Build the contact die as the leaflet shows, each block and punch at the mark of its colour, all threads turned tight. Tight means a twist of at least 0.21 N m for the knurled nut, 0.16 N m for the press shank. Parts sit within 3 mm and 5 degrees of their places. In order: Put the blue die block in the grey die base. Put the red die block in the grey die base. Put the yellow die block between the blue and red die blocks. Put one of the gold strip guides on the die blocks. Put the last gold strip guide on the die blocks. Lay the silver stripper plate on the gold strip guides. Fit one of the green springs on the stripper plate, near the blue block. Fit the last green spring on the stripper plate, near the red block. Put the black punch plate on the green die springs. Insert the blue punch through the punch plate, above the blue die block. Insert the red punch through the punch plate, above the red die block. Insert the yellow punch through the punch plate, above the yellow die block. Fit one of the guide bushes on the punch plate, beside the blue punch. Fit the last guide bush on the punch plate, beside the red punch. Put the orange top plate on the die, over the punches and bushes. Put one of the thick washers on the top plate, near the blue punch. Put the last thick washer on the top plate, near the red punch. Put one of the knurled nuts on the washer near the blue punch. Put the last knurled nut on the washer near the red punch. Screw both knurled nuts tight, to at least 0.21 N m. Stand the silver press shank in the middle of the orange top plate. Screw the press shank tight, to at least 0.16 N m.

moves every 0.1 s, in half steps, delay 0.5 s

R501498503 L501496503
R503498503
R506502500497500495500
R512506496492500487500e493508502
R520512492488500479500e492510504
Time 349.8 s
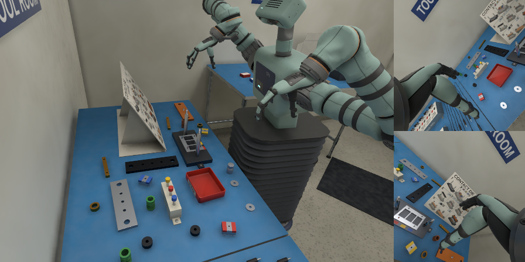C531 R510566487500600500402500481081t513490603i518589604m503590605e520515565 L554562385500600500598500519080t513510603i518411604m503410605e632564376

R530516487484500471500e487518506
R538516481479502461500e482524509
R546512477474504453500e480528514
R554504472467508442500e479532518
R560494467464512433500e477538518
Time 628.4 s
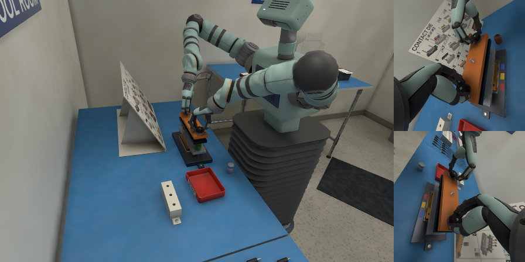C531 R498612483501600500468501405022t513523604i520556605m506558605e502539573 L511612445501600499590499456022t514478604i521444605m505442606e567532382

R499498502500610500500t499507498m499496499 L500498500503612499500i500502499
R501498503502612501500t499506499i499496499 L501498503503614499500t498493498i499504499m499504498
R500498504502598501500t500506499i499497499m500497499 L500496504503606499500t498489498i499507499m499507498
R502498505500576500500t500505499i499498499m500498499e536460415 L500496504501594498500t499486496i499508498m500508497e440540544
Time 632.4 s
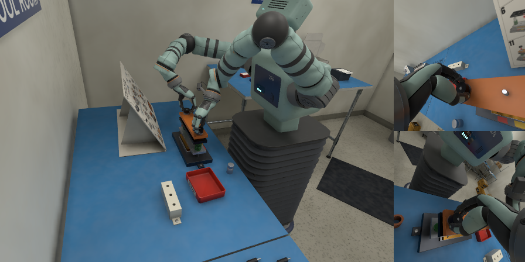C531 R497613483500600500592500462020t513524604i520556605m505558604e494559557 L510613445500600500552500585021t513477604i519444605m505443605e550518419

R500498500497600501500t499511497i499495499m500494498 L501496498502598501500t499491498i499505499m501507498
R502498501498588499500t498509498i499496499m500495499 L501498498500588500500t498493498i499504499m501506498e543512459
R501498503498580499500t498509498 L502498501500580500500t498494499m500505499e529484488
R499498502497572501500e492508485 L502498501501570498500t498496499i499503500
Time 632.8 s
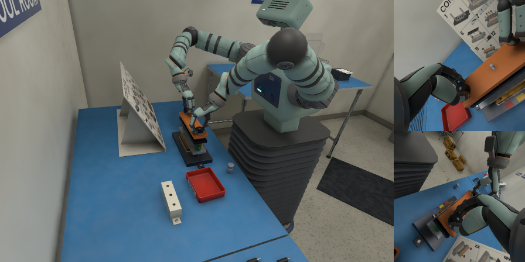C531 R497613483500600501541501409020t514524604i521556605m505558605e497554571 L511613445501600499596500530020t514476604i520445605m504443605e556524399

R499496502499564502500 L500496500501562498500t499493498i500504499m500506498e503490504
R499496502499560502500 L497496501502558501500t499492498i500505499m500507497e501540476
R499498502500566500500t499511497i499495499m500493498 L497498501502564501500e498586454
R499498502501586498500 L500498500501586498500t499490498i499504499
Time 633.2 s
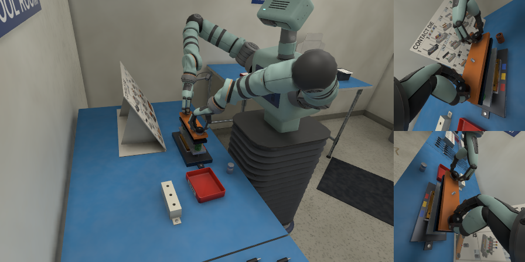C531 R498613483500600501471501404022t513523604i520557605m505558605e502539573 L511613445500600499591499459021t514477604i520444605m505443605e567532383

R499498502500606500500 L500498500501604498500t498488497i499505499m500506498
R499498502500614500500 L499498502503614499500t498489497
R498498504502608501500t499510497m499495498 L501496503503612499500
R500498504501588503500 L500496504501600498500t498491498
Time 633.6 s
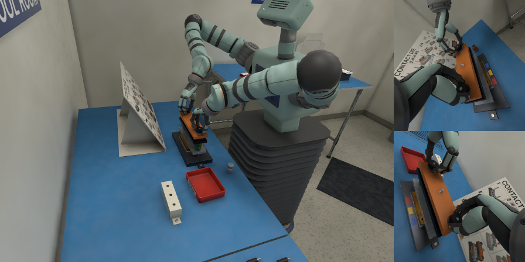C531 R498613483500600499429499429022t513523604i520557605m506558605e501539568 L511613445500600499562499422022t514479604i520445605m505444605e569532381

R502498505499562502500t499507498i499498499m500497499e546452422 L500496504501580498500t499494498i499504499m500505498e448530541
R501496507500532500500t500502500i499500500m501500500 L499496506500548500500t500499500i500501500m500501500
R502496505500510500500t501500500i500501500m501501500 L502496505498520499500t500501500i500499500m500499500
Rt500499500i500502500m500502500 L502496505498506499500t500501500i500498500m500499500
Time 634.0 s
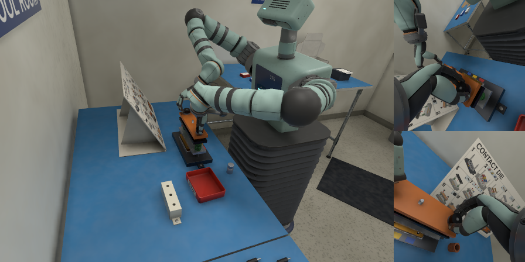C531 R498613482501600500400501499022t513522604i520556605m506557605e501531547 L511613444499600499489499401021t514477604i520444605m505443605e563551377

Rt500499500i500502500m500502500 Lt500502500i500498500m500498500
Rt500499500i500503500m500503500 Lt499502500i500497500m500497500
Rt499496500i500505500m500504500 Lt499504500i500495500m500496500
Rt499495499i500504500 Lt498505500
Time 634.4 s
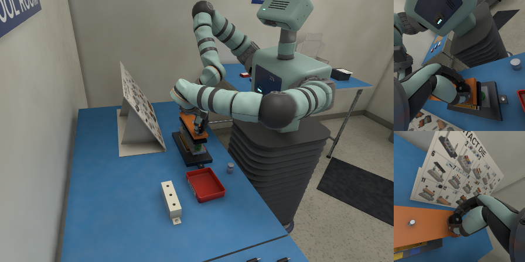C531 R497613482499600500407499537024t513521604i520557605m506558605e509522530 L511613444499600501443500418023t514478604i520443605m505442606e553557384

R502498501500484500500t499497499m499502500 L501496503500486500500t499503500
R502496501500464500500t500499500 L501496503500464500500
R502496501501434498500 L503498504498434499500
R502498501501406498500 L504498502498406499500
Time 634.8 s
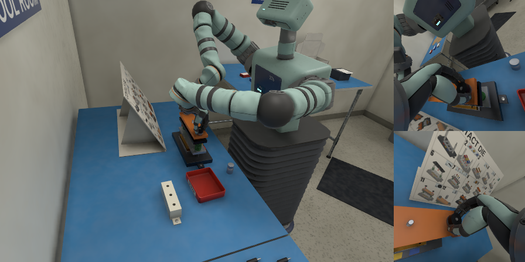C531 R497613483500600500407500537029t514519605i520559605m506561605e509521530 L511613445500600500442500419028t514481604i520440605m505440606e552557385

R503498504498392499500e465552623 L502496501500392500500e561468459
R503498504498390499500 L502496501502388501500
R503496504497398501500 L503496504502400501500
R500496504497414501500 L503496504502416501500e521424513
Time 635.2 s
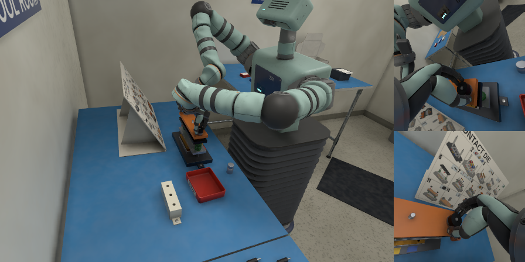C531 R497613482500600500402500518035t513515604i520563605m505563605e508522533 L510612445500600500459499409034t513484604i520437605m505437606e554557383

R499498502498422499500 L502496501500422500500
R500500500501424498500e510496530 L503498499500426500500
R502498501501424498500 L502498501500426500500e490502506
R500496500498426499500e500510513 L502496501499426502500e483526498
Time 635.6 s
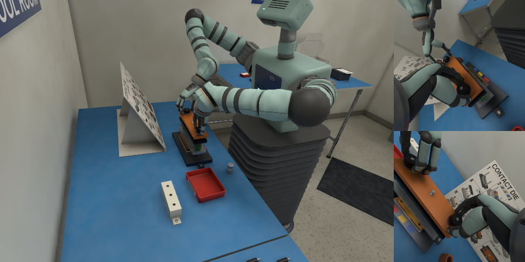C531 R498613483501600501418501443035t513515604i520563605m505563605e501532557 L511613445501600499537499407035t513484604i520437605m505437606e567550375

R499496497497422501500e483562521 L500496500499420502500
R500498500499414502500e474592516 L499496502499412502500
R503498504498406499500 L498496504499406502500
R503496504498396499500 L500496504500398500500
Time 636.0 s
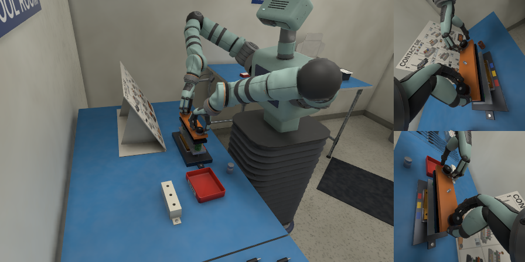C531 R498613483501600502465502406035t513515604i520563605m505563605e503536570 L511613445501600500582499442035t513484604i520437605m505437606e570535379

R504496500498390499500t500504500i500497500m500496500 L502498501500390500500t499496500i500504500m500504500e435450608
R505496498500392500500t500505500i500496500m500495500 L504498497498388499500t499495500i500505500m500505500
R505498498500406500500 L505496498498400499500t500495500i500505500m500506500
R505498498500438500500t500504500i500496500m500501500 L504496500498430499500t500496500i500506500m500505500e482458594
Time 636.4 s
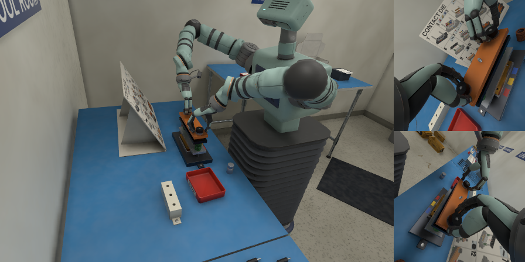C531 R497613483500600501525501403035t513515604i520563605m505563605e500545573 L511612445500600500600500501035t513484604i520437605m505437606e563537382

R504498500502470501500t500504500i500496500m500501500 L504496502498458499500t500499500i499501500m500501500e497456581
R504496502502492501500i500496500 Lt501486496i499506498m500507497
R504496502502516501500t500506499i500499500m500496499e503492508 L504496502500508500500t503475491i498512496m500513494
R503498499502552501500t501513496i499495499m500493498 L503498499500544500500t503471487i498516494m499517492
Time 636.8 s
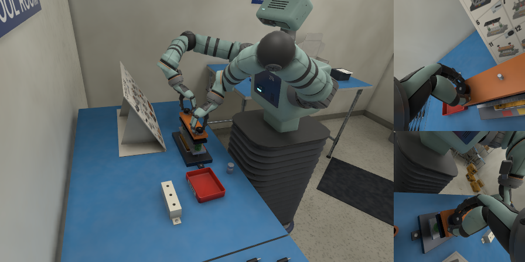C531 R497613483500600499587499450029t513519604i520560605m505560605e495557563 L510613445500600501569499573027t512481604i520441605m505441606e551527403

R503498499501582503500t501514496m500492498 L503496499500574500500t503472488i498515495
R503498499499602502500t502515495i499493498m500493498e520472568 L503496499500596500500t502471488i498516495m500517493
R503498499500610500500t502518494i499491497m500491497 L503496499503608499500t502472488i498515495
R501498498500610500500t502521492i498489496m499490496 L504496497503610499500t501476491i498513496m501515494e559554382
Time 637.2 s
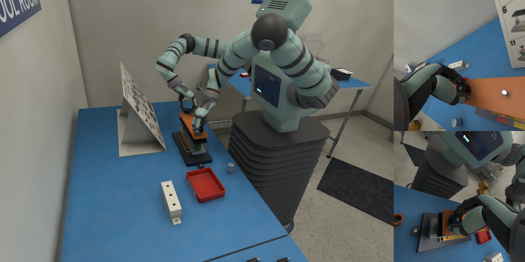C531 R497613483501600500595499467025t513521605i520557605m505560605e493559556 L510613445500600500548500588022t513477604i520443605m505442606e549519418

R501498498499606502500t502524490i498488496m499488495e528418516 L503498499502606501500t502478492i498510497m499513495
R500496500497594501500t502528488i498487496m499487495 L503496499501596503500t501481494i498509498m499511496
R502496501498582499500t502529487i498486495 L501498498502584501500t501484495i498507498m499510496e541508463
R500496500500578500500m500487495e505468478 L500498500501578498500t500488496i498507498m500509497
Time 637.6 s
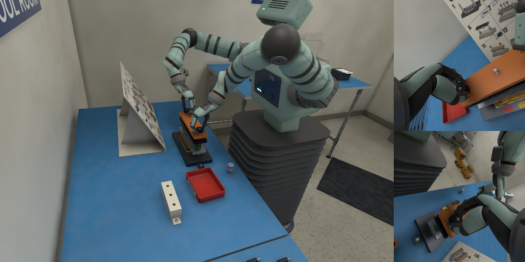C531 R497613483500600501555501417021t513524604i520557605m505558605e496555568 L511613445501600499589500545019t513476604i521445605m505443605e553523404

R499496502499570502500t503528488 L502498501500572500500t500489497i499506498
R498496499499564502500t502524490i498488496m500488495 L500498500500566500500t499487496e502512492
R497496501498562499500t503525489i497487496m499487495 L497496501500564500500t500484495i499508497m500510496e499556470
R497496501500556500500t503524490i497488497m499488496 L499496502502564501500t500481494i498509497m500511496
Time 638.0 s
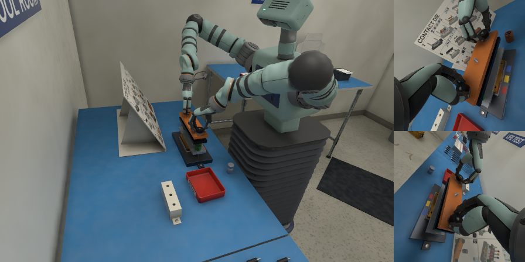C531 R498613483500600501484501401020t514524604i520556605m505558604e502539573 L511613445500600500596500472020t513476604i521444605m505442606e565533383

R497496501502550501500t503523491i497489497 L501496503502562501500t499479493i498509497
R496496503499546502500 L501496503500552500500t499478492i498510497m500511495
R497496505499542502500t505523492i498490497m500489496e503482454 L501496503500542500500t498478492i498511497
R497496505500540500500t506522492i499491497m500490496 L500496504500540500500
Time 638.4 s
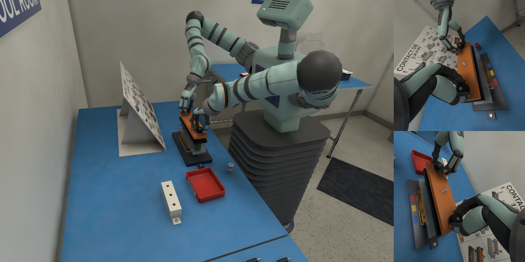C531 R498613483500600500438500422020t513524604i521556604m506558604e502535568 L511613445501600499568499427021t514478604i520445605m505443605e569532381

R497496505501538498500t506521493i499492497 L500496504500540500500
R497496505502538501500t507520493 L500496504500538500500t496480493i499511497m500511496
R497496505502540501500t508519494i498494498 L500496504498538499500t495481493m500510496
R499496506500540500500t509520493 L502496505498538499500t494482494i499510497
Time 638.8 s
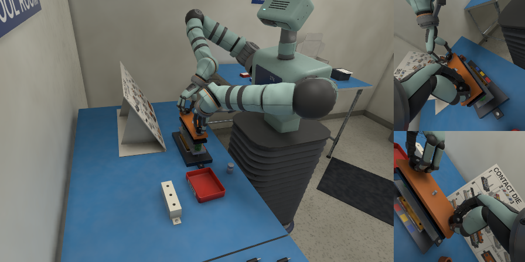C531 R498613482500600499414500449021t510523604i520555605m505558605e501533559 L511613445500600500533500406020t516477604i520444605m505444605e568545376

R498496508500540500500t510521493i497493498 L502496505500538500500t493483494m500509496
R498496508501540498500t512521493 L502496505500538500500t493484495i499509498m500508497
R499496506501540498500t512523492i497491497 L502496505498538499500t492484495
R501496503500540500500m499492497 L500496504498538499500t491484495
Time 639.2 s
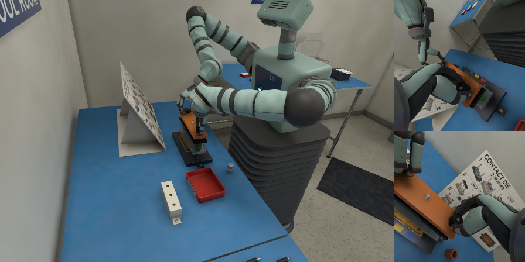C531 R498613482500600500404500474021t509523604i521554604m506559605e502528550 L511613444500600500505500400020t517477604i520444605m505444605e564551376

R500496500502538501500t512523492i498490497 L501496503500540500500t490484495i500507498m501506498
R500496500501536498500t513522492m499493498 L501496503500540500500t489485495m501505498e474520521
R500496500501534498500 L500498504500536500500t489486495
R502496501500526500500t516521492 L500498504498528499500t489487496i499507498
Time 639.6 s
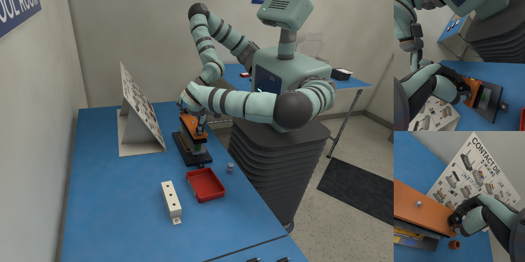C531 R498613483500600499400500502020t509523604i520556605m506556604e505525541 L511613445500600500478500402020t518477604i520444605m504445605e560554379

R502496501500516500500 L500496504497520501500
Rt518520493 L500498504499512502500t487484495i499508498m501507498
Rt517519493 Lt486484494
Rm500494498 L501496503498504499500
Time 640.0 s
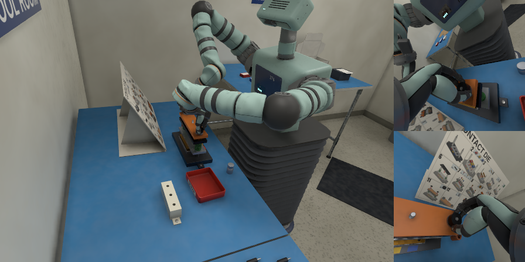C531 R498613483500600500404500528020t506524603i521556605m505556604e508522533 L511612445500600501452501412020t519477604i521444605m504445605e555557383

Rt517518494 Lt486485495
Lt487486495i498507498m502506497
Rt513514496i498492498m499495498 Lt492490497i499505498m501505498
Rt505505499i499497499m500498499 Lt496496499i500502499m500502499
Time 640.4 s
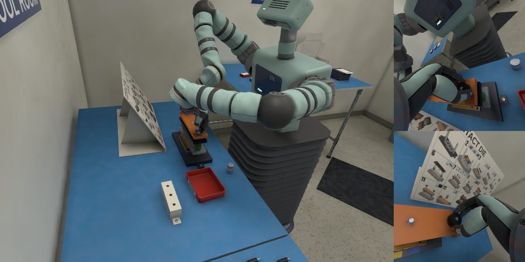C531 R498613483500600500407500536019t506524603i521556605m505556604e510521530 L511613445500600501443500418019t521477604i521444605m504445605e552558385

Rt500499500i500501500m500501500 Lt499500500i501500500m500499500
Lt499501500i500499500
Rt501499500i500502500m500502500 Lt498502500i500498500m500498500
Rt502498500i500503500m500503500 Lt498503500i499498500m500497500
Rt503494500i500506500m500506500 Lt497505500i500495500m500494500
Rt506493501i499506501 Lt493507500i499495500m501494500
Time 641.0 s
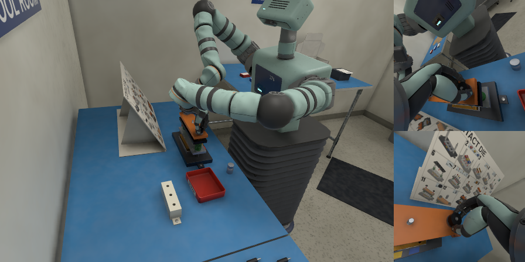C531 R498613483500600500407500536020t505524603i521556605m505556604e510521530 L511613445500600500442500418019t522476604i521444605m504445605e552558385

Rt507494501i499503500m500502501 Lt492506500m501496500
Rt505498501 Lt494502500
R501498503500498500500 L504498502500498500500t496500500
R501498503500482500500 L504498502500482500500
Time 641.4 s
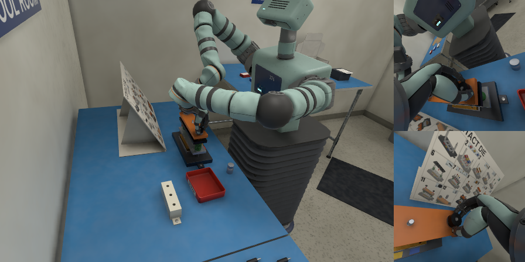C531 R498613483500600500407500537025t504521603i521558605m505559604e510521530 L511612445500600500441500419024t523479604i522442605m504442605e552558385

R502496501500462500500 L502496501500462500500i499500500
R502496501500432500500m500501500 L501496503500432500500
R502496501500404500500 L501496503499404502500
R503496504498392499500 L504496502499390502500e563462460
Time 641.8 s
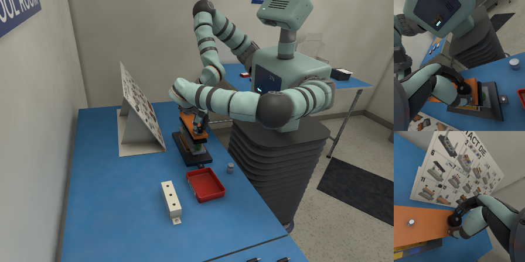C531 R498613483500600500407500537036t511515604i521563605m505563605e510521529 L510612445500600500441500419036t515485604i521437605m505437605e552558385

R502498505498390499500 L504496502500388500500
R502498505497400501500 L501496503500400500500
R501496503497412501500e503530578 L501496503502414501500e519428512
R502498501500418500500 L502496501502422501500
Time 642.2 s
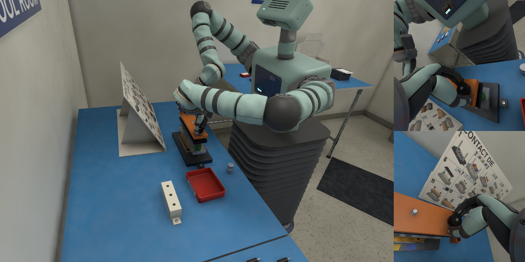C531 R497613482500600501400500508035t512515604i520563605m505563605e506523538 L511613445500600500468500405035t513485604i520437605m505437605e557558380

R502498501501422498500 L504496500500422500500
R502498501499424497500 L504498502500422500500
R498496499498434499500e497518514 L499496502499430502500
R498496499497456501500 L497496501501450503500
